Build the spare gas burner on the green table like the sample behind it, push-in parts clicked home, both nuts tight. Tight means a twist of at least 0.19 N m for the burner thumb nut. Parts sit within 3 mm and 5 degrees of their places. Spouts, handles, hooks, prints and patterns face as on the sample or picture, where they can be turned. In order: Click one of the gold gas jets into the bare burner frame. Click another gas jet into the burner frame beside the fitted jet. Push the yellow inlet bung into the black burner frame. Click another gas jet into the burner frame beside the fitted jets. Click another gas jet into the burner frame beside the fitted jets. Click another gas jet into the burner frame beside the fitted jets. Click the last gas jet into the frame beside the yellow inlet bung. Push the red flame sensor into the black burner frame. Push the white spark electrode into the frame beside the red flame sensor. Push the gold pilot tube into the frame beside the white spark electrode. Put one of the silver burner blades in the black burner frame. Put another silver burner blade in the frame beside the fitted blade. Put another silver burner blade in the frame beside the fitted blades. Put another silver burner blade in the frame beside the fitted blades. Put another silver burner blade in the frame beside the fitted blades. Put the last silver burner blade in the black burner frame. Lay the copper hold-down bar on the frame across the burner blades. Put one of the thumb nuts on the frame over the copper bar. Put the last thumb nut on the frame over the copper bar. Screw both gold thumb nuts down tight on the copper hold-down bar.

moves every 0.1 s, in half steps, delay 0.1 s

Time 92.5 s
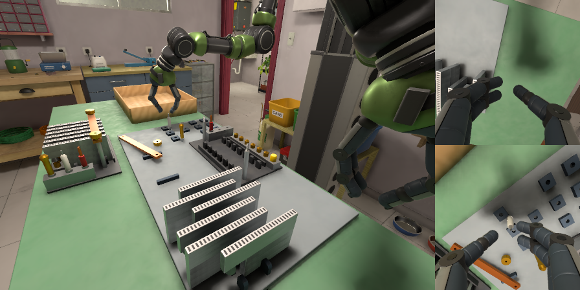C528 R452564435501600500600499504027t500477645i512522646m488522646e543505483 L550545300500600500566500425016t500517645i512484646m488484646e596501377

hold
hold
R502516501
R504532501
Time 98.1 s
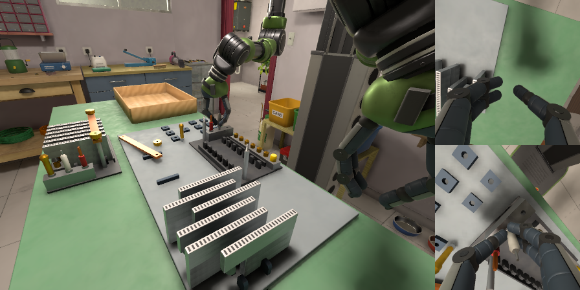C528 R501569418511599495598488486000t500492645i512508646m488511646e558507492 L550545300500600500566500425016t500517645i512484646m488484646e596501376

hold
Rt500504499i500496499
Rm500494498
Rt500505498i500495498
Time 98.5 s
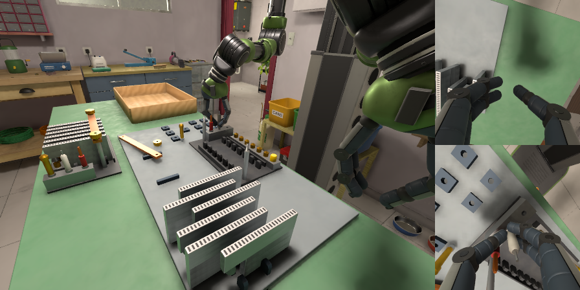C528 R501570418511599495598489486000t500492645i512508646m488511646e558507492 L550545300500600500566500425016t500517645i512484646m488484646e596501376

hold
Rm500493498
R503502503
R500498502
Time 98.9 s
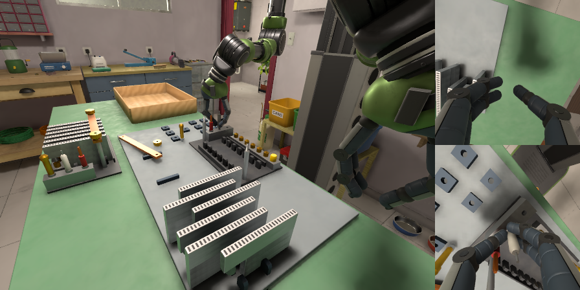C528 R501570418511599495598488486000t500493645i512507646m488511646e558507491 L550545300500600500566500425016t500517645i512484646m488484646e596501376

R502494501501500504500
R503492503502500508500
R505496503502500510500t500506497m500495498
R503500503
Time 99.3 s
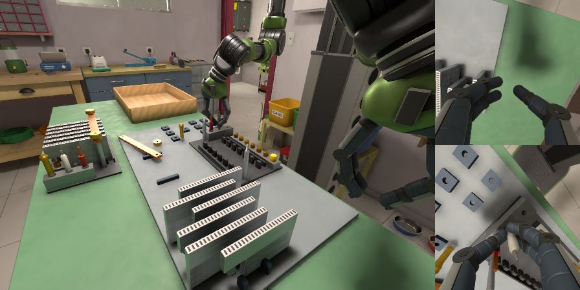C528 R501569418509599495599490486000t500493645i512507646m488511646e558507492 L550545300500600500566500425016t500517645i512484646m488484646e596501376

R503506503
R501508504
R500508502
hold
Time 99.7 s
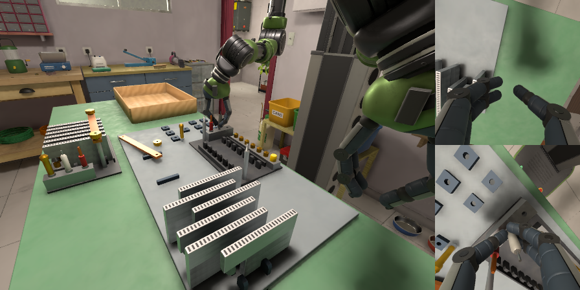C528 R502570418507600496599493486000t500493644i512507646m488512646e559507492 L550545300500600500566500425016t500517645i512484646m488484646e596501376

hold
R500500502
hold
hold
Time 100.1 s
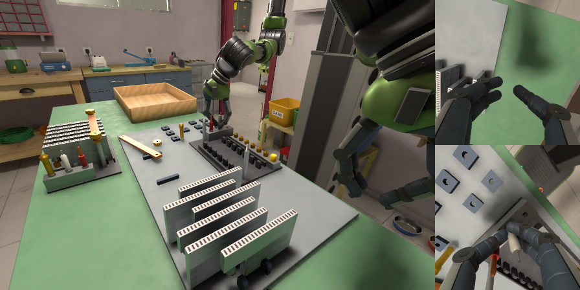C528 R502571418507600496599493486000t500493644i512507646m488512646e559507492 L550545300500600500566500425016t500517645i512484646m488484646e596501376

R500506502t500509496i500493497m500492497
R501512504t500511495i500492496m500490496
R501518504
R501518506
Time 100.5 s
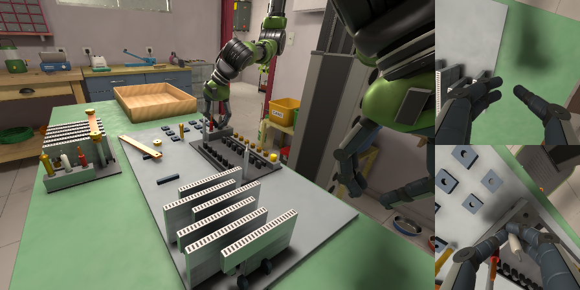C528 R501572418506600496599493486000t500494644i512506645m488512646e559507492 L550545300500600500566500425016t500517645i512484646m488484646e596501376

R504522507
R504524507
hold
R504520507
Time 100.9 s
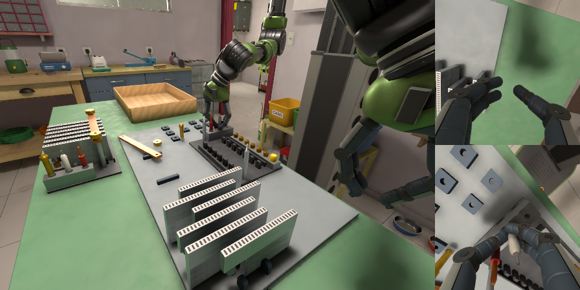C528 R501573418506600495599493486000t500495644i512505644m488512646e559507492 L550545300500600500566500425016t500517645i512484646m488484646e596501376

R503510505
R503500503
R502498501
hold
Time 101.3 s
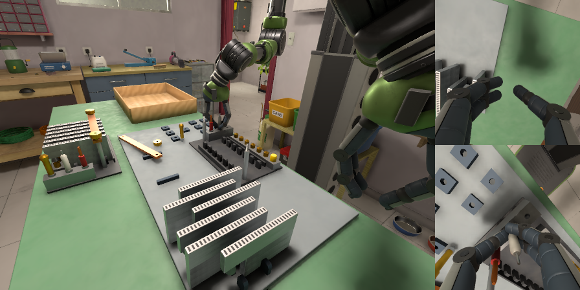C528 R501573418507600496599493486000t500495643i512505644m488512646e559507492 L550545300500600500566500425016t500517645i512484646m488484646e596501376

hold
hold
hold
hold
Rt500507497i500496498m500491497
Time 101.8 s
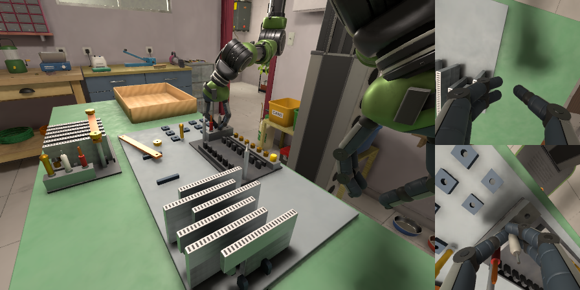C528 R501572418506600496599493486000t500495644i512505645m488512646e559507492 L550545300500600500566500425016t500517645i512484646m488484646e596501376

R504498501t500497500i500504501m500499499
Rt500486502i500514502m500507500
R502494501t500483502i500517502m500510501
R500474502t500485501i500519502m500511501
R498448500t500492500
R485422498t500497500i500504500m500502500
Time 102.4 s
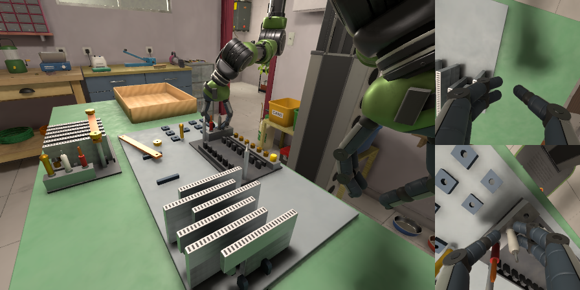C528 R501571418507600496599493486023t500479645i512519646m488520647e559507492 L550545300500600500566500425016t500517645i512484646m488484646e596501376

R470408495500500502500i500499500
R441416488503500503500
R419436483503500505500
R399468478504500507500
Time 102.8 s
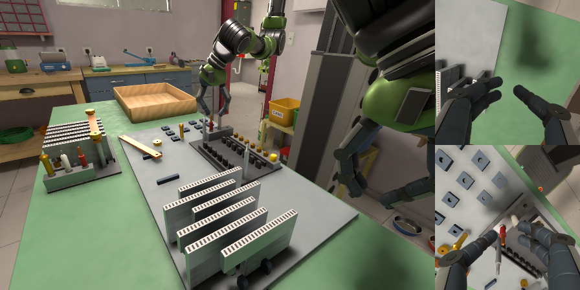C528 R497558417506600497599494486029t500476645i512523647m488522647e557507490 L550545300500600500566500425016t500517645i512484646m488484646e596501376

R391494476504500507500t500501500
R391520476504500507500
R398536479502500508500
R424552484
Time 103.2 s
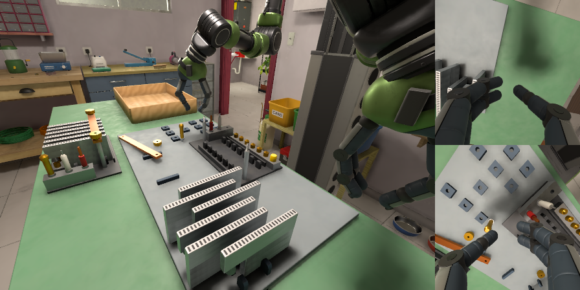C528 R479555413502600499599498486028t500477645i512522646m488522647e549505480 L550545300500600500566500425016t500517645i512484646m488484646e596501376

R454556491
R481542499
R494522501
hold
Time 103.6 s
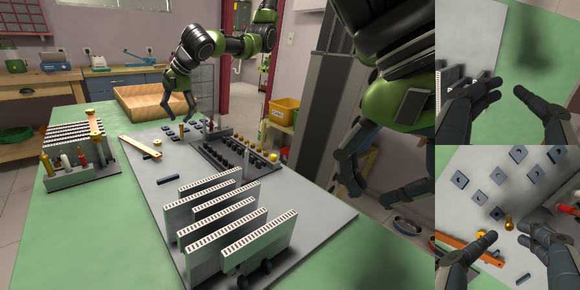C528 R469564411500600500599500486028t500477645i512522646m488522647e543504474 L550545300500600500566500425016t500517645i512484646m488484646e596501377

hold
hold
hold
R502514501
R502532501
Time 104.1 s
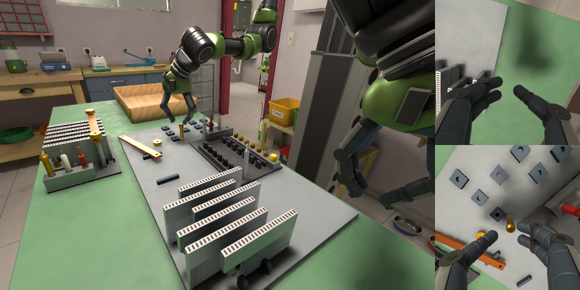C528 R468565411500600499599500486028t500477645i512522646m488522647e543504474 L550545300500600500566500425016t500517645i512484646m488484646e596501377

R503550503502500500500
R502558501
R501556504
R500550502
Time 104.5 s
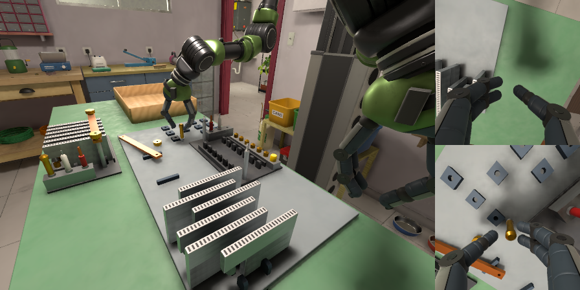C528 R469571411500600500599500486028t500477645i512522646m488522647e542503474 L550545300500600500566500425016t500517645i512484646m488484646e596501377

R500534502
R500520502
R502508501
hold
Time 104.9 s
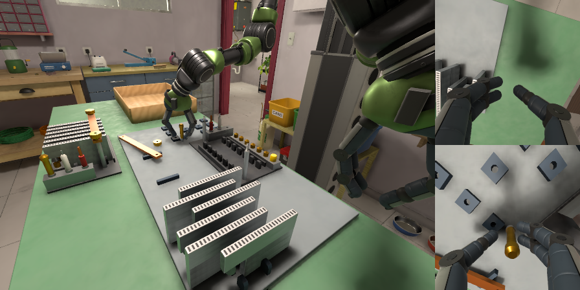C528 R469578411500600500599500486028t500477645i512522646m488522647e541503472 L550545300500600500566500425016t500517645i512484646m488484646e596501377

hold
hold
hold
Rt500505500i500495500m500495500
hold
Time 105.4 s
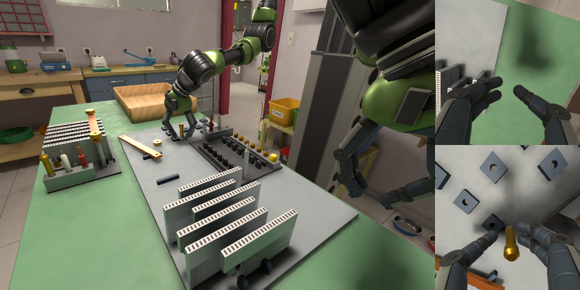C528 R469579411500600500599500486028t500477645i512522646m488522647e541503472 L550545300500600500566500425016t500517645i512484646m488484646e596501377

Rt500505500i500495500m500495500
Rt500505500i500495500m500495500
Rt500505500i500495500m500495500
Rt500505500i500495500m500495500
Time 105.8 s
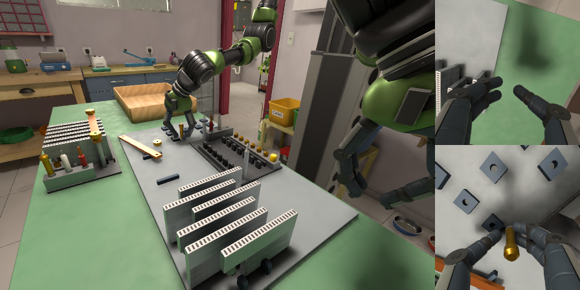C528 R469579411500600500599500486015t500484645i512516647m488516647e541503472 L550545300500600500566500425016t500517645i512484646m488484646e596501377

Rt500505500i500495500m500495500
Rt500505500i500495500m500495500
Rt500505500i500495500m500494500
Rt500503500i500495500m500494500
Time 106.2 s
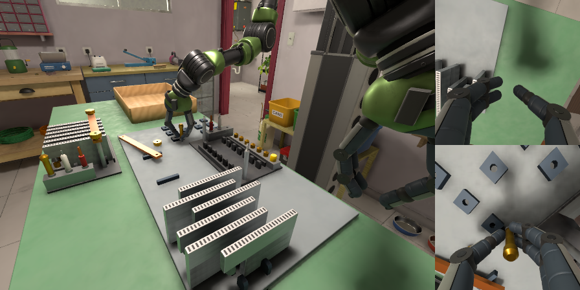C528 R469579411500600500599500486004t500489646i512511647m488511647e541503473 L550545300500600500566500425016t500517645i512484646m488484646e596501377

Rt500499500i500500499m500494500
R500500502t500504498i500497498m500497498
Rt500508496i500495497m500496497
Rt500508497i500496499m500498498
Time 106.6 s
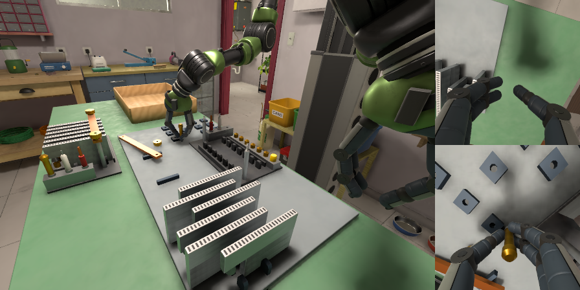C528 R469579411500600500599500486002t500489646i512509646m488508647e541503472 L550545300500600500566500425016t500517645i512484646m488484646e596501377

R500484502t500506498
R503458503m500497498
R514428507i500495498m500496498
R530406511498502500500
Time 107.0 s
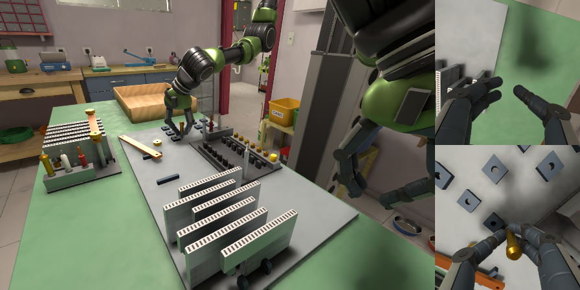C528 R469575411500600500599500486001t500491645i512510647m488509647e542503473 L550545300500600500566500425016t500517645i512484646m488484646e596501377

R554400517500506498500
R578406523499508496500t500506498i500494498m500495498
R597422531500512494500t500506497m500494498
R608438534500514492500t500507497i500493497
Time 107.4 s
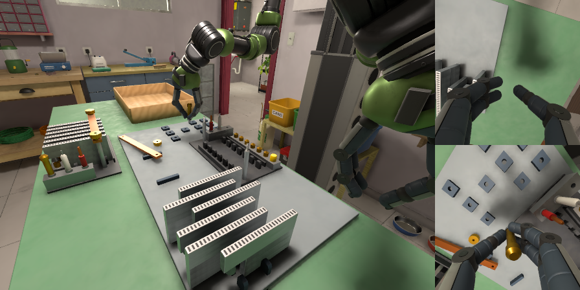C528 R478559414501600500599499483001t500491645i512509647m488509647e547505478 L550545300500600500566500425016t500517645i512484646m488484646e596501377

R615456537500516492500
R619474538498516492500
R615506537499516494500
R599544532499512494500
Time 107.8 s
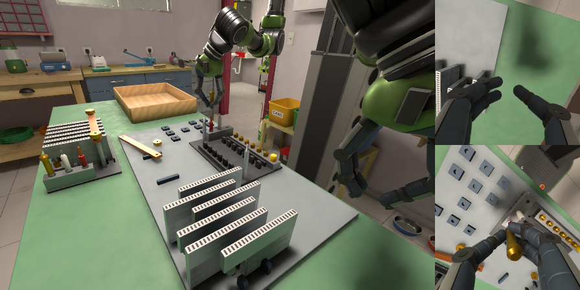C528 R497552419504600498597495474000t500492645i512509647m488508647e556507487 L550545300500600500566500425016t500517645i512484646m488484646e596501376

R574572524499508496500
R543584516
R520570507500502498500
R507542504
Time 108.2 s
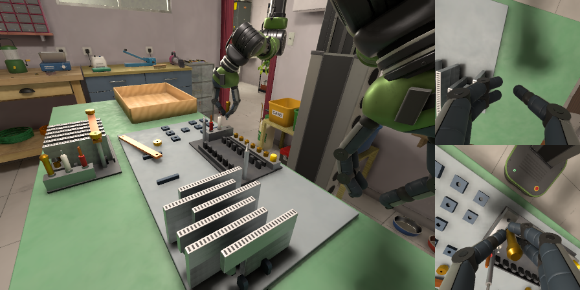C528 R509563423506600498595494470000t500492645i512509647m488508647e561507496 L550545300500600500566500425016t500517645i512484646m488484646e596501376

R502518501
hold
hold
hold
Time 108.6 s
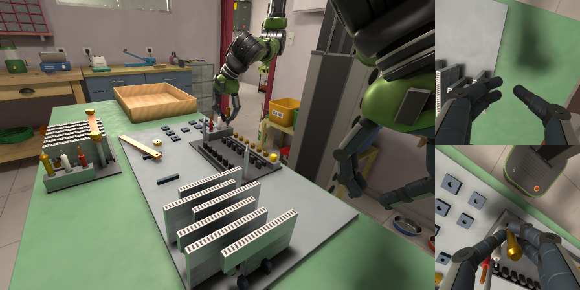C528 R509567423506600498595493469000t500492645i512509647m488508647e561507496 L550545300500600500566500425016t500517645i512484646m488484646e596501376

R500502502501500498500
R499508502
R499512502
R499512502
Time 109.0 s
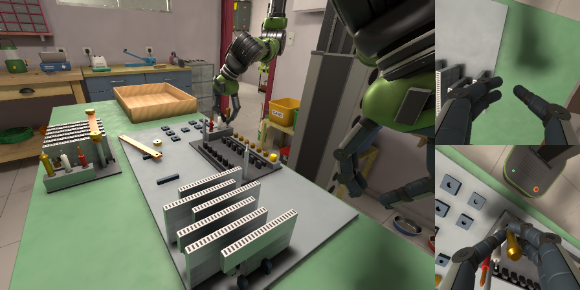C528 R509568423507600498595492469000t500492645i512509647m488508647e561507496 L550545300500600500566500425016t500517645i512484646m488484646e596501376

R500510502
R501510504
hold
hold
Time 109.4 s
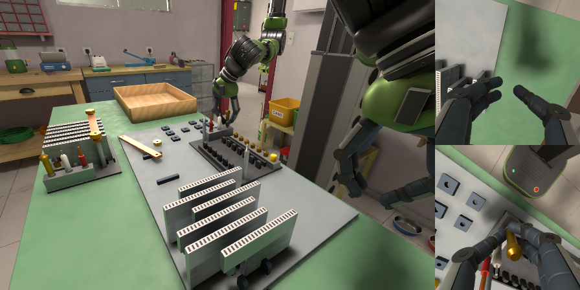C528 R509570423508600498595492469000t500492645i512509647m488508647e560507495 L550545300500600500566500425016t500517645i512484646m488484646e596501376

hold
hold
R500506502t500509496i500491496m500492497
R501512504t500511495i500489496m500491496
R501518504
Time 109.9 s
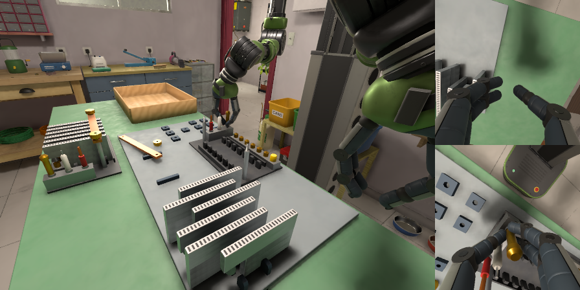C528 R509571423508600498595492469000t500492645i512509646m488508647e561507495 L550545300500600500566500425016t500517645i512484646m488484646e596501376

R501518506m500491496
R502520508i500489495
R502524510
hold
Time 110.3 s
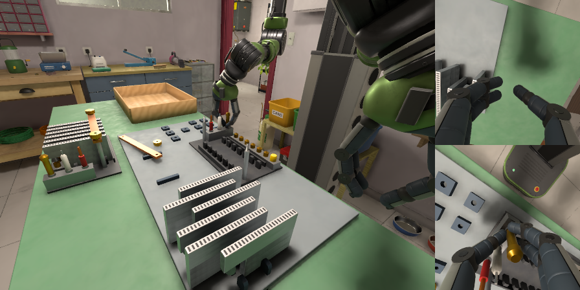C528 R509572423507600498595492470000t500492644i512509646m488508646e561507495 L551545300500600500566500425016t500517645i512484646m488484646e596501376

R502520508
R501510506
R501500504
R501498504
hold
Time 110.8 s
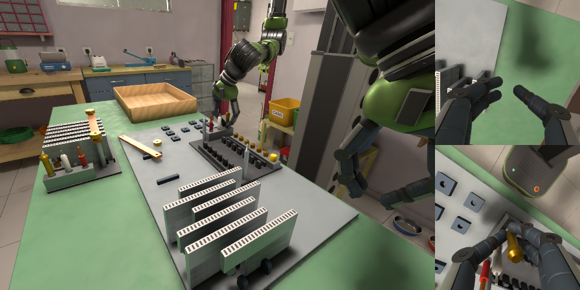C528 R509572423508600498595492469000t500493644i512509646m488508646e561507495 L550545300500600500566500425016t500517645i512484646m488484646e596501376

R503498503
hold
Rt500509496i500490496m500491496
Rt500510496i500489496m500490496
Rt500505498i500495498m500495498 L488502503500502502500
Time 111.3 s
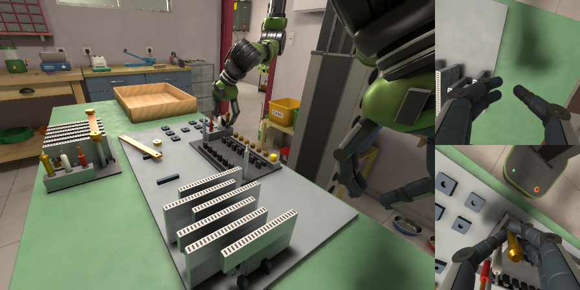C528 R509572423507600498595492469000t500493644i512510646m488508646e561507496 L550545300500600500566500425016t500517645i512484646m488484646e596501376

Rt500500499i500500499m500499500 L468506504503504505500
R500498502t500499500i500502500m500502500 L439518503508508508500
R500498502t500498500i500503500m500503500 L414532503513514511500
R500484502t500497500i500504500m500505500 L396542504518518514500
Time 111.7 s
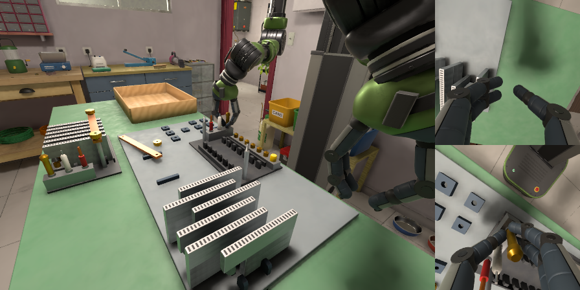C528 R509572423507600498595492469001t500491644i512510646m488509647e561507496 L546546300498600502564502424016t500517645i512484646m488484646e594501375

R500458502t500491500i500509500m500509500 L389548504520518515500
R499426504t500488501i500513500m500514500 L398548505518516514500
R495400505t500490501i500508500m500510500 L413544506513512511500
R477396514500504500500m500505500 L439534505508508508500
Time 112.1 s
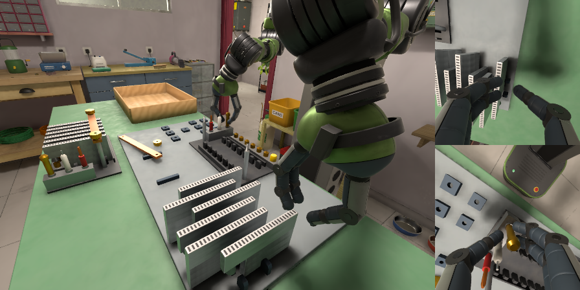C528 R509567423507600498595492469017t500483645i512518646m488517647e561507496 L528554301492599513556516419016t500517645i512484646m488484646e585495368

R447412526500512502500t500497500 L466518503
R417438538500520502500 L488506503
R398460547503526503500
R389474549503530503500
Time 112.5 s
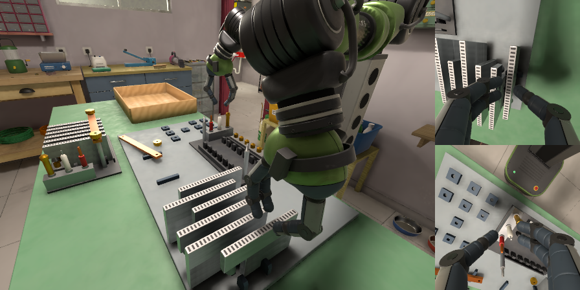C528 R502551426507600498593493464028t500477645i512522646m488523647e560507494 L520559301489598518552521417016t500517645i512484646m488484646e580491365

R387482552503534505500
R385484552501536506500
R385484552501536506500
R385482552503536505500
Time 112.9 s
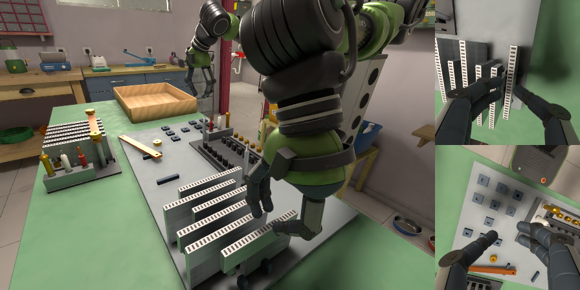C528 R483548435505600498585495447028t500477645i512522646m488522647e554507488 L520559301489598518552521417016t500517645i512484646m488484646e580491365

R387482552503536505500
R387484552503534505500
R385484552503530505500
R396496547503526503500
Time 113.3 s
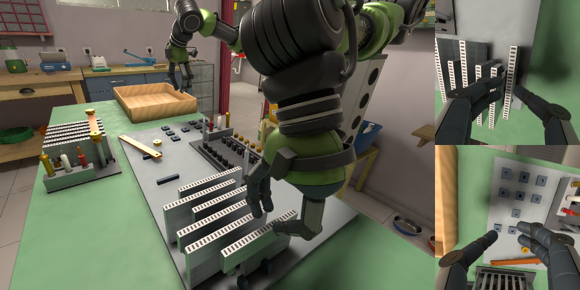C528 R463545443502600499572498431028t500477645i512522646m488522647e544505482 L520559301489598517552521417016t500517645i512484646m488484646e580491365

R417512538503518503500
R447522526502512501500
R474518513
hold
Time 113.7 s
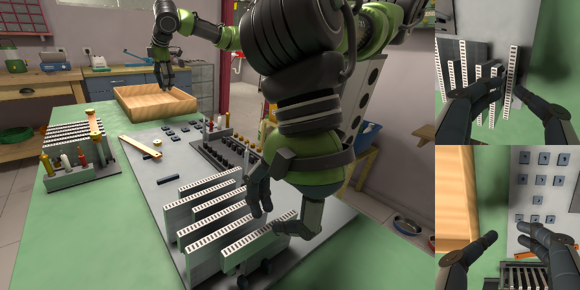C528 R448546450501600500563500422028t500477645i512522646m488522647e533502479 L520559301489598517552521417016t500517645i512484646m488484646e580492365

hold
R502498501
hold
L500500502
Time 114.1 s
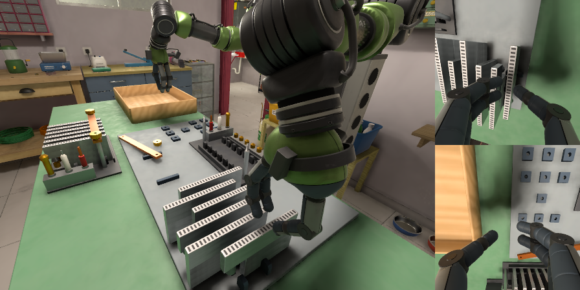C528 R447547451500600500562500422028t500477645i512522646m488523647e533502479 L520559301489598517552521417016t500517645i512484646m488484646e580492365

L500508502
L502518501500502500500
L502524501
L502524501
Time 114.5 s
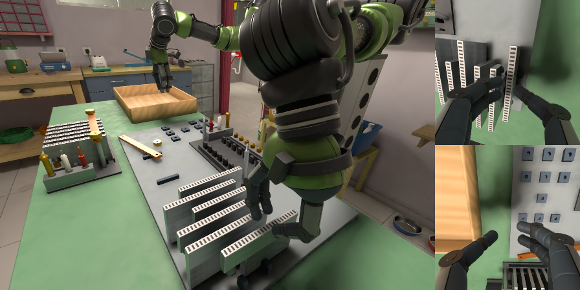C528 R447547451500600500562500422028t500477645i512522646m488523647e533502479 L520561302489598518552521417016t500517645i512484646m488484646e580491365

L502518501
L502512501
L502506501
hold
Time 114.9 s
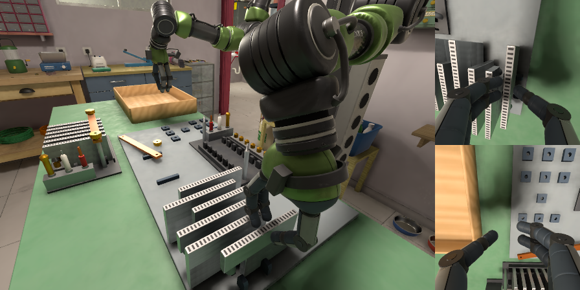C528 R447547451500600500562500422028t500477645i512522646m488523647e533502479 L520564301489598518552521417016t500517645i512484646m488484646e580491364

hold
hold
Lt500495500i500505500m500505500
hold
Lt500495500i500505500m500505500
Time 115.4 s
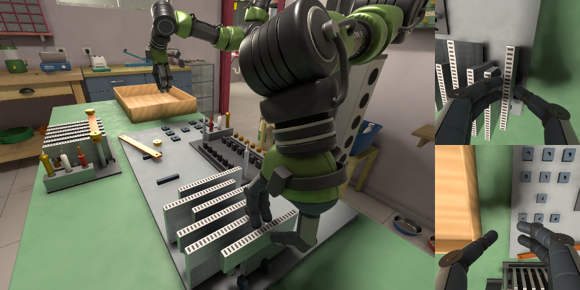C528 R447547451500600500562500422028t500477645i512522646m488523647e533502479 L520564301489598518552521417012t500515645i512486647m488486647e580491364

Lt500499500i500502500m500502500
Lt500494497i500504498m500504498
Lt500489495i500508496m500508496
Lt500485493i500511495m500511495
hold
L500488502
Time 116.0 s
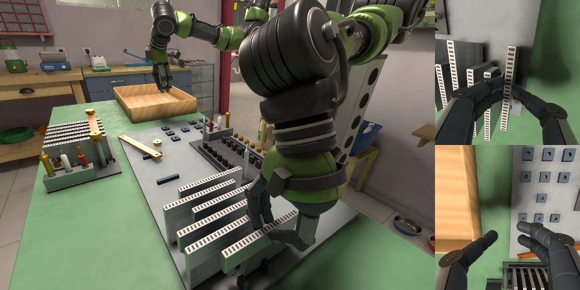C528 R447547451500600500562500422028t500477645i512522646m488523647e533502479 L520564301489598518552521417007t500512645i512488646m488488646e580491365

L500474502i500511496m500511496
L501444504
L501412504500498500500
L502384514500492502500
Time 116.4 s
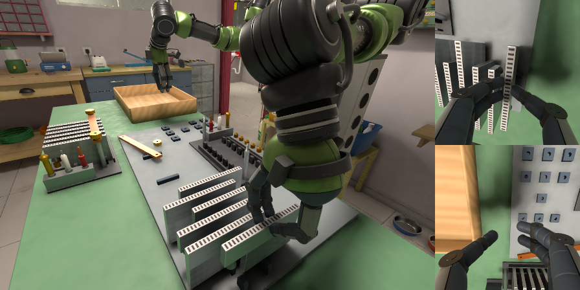C528 R447547451500600500562500422028t500477645i512522646m488523647e533502479 L520559302489598518552521417007t500512645i512489646m488489646e580491365

L501374529500480500500
L499384554497462505500
L497404577491444513500
L497432594486434526500
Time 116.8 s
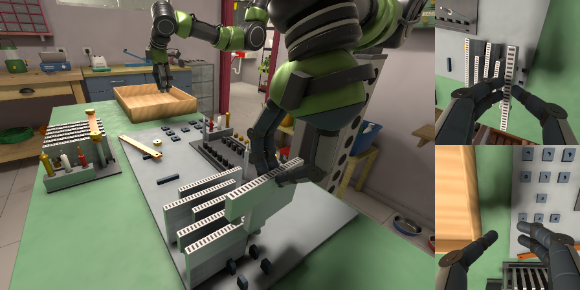C528 R447547451500600501562500422028t500477645i512522646m488523647e533502479 L519538308483598513565521427007t500512645i512489646m488489646e582494370

L498458596482432542500
L501478591484430550500
L502492582489430554500
L502498572499426552500
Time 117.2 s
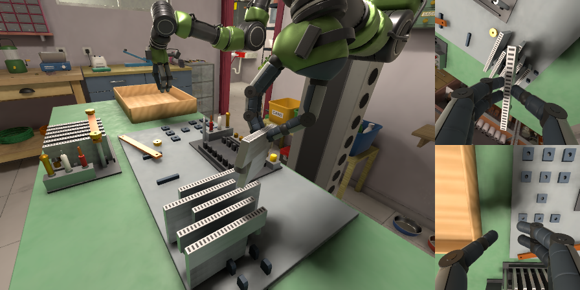C528 R447547451500600500562500422028t500477645i512522646m488523647e533502479 L518532321461592494581532451007t500512645i512489646m488489646e591501380

L500502566507426552500
L497502561514424548500
L496502559522422544500
L498500556527422541500
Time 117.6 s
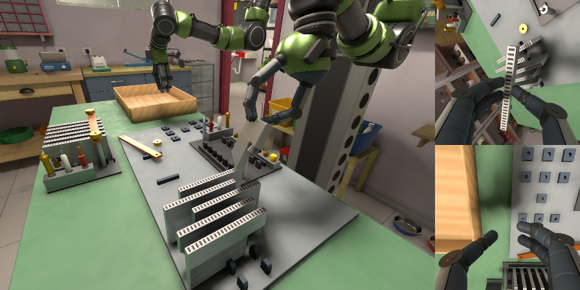C528 R447547451500600500562500422028t500477645i512522646m488523647e533502479 L518533332442578476581557489007t500512645i512489646m488489646e604506391

L500500556532420535500
L499500554535422532500
L497498552538422527500
L496500550543422522500
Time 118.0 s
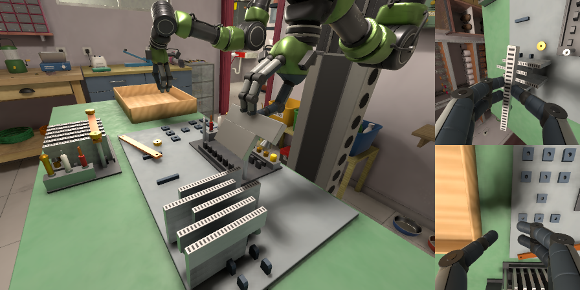C528 R447547451500600500562500422028t500477645i512522646m488523647e533502479 L517532341441572462562570535007t500512645i512489646m488489646e610507396

L494498551546422517500
L494498551548422510500
L495496553549422506500
L495496555549422500500
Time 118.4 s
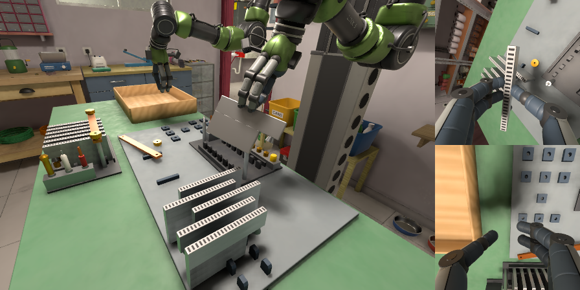C528 R447547451500600500562500422028t500477645i512522646m488523647e533502479 L516533351456579457526557578007t500512645i512489646m488489646e610507396

L495498559550424493500
L493498562550426487500
L492500566550426479500
L490508573546428470500
